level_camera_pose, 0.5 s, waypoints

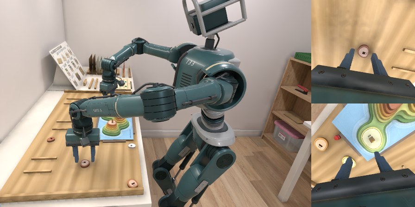R -211 491 1024, 0 100 -1, -30 -1 -95, 61. L -220 537 620, 0 100 0, -99 0 -16, 47. Base. Camera 574, 4 42 91, 100 -9 0
R447623506500600499470499405061 L445634405500600500401500484047 B500500500

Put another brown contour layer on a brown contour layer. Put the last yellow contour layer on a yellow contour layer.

R442635525500600500510500401061 L445635405500600500401500484047
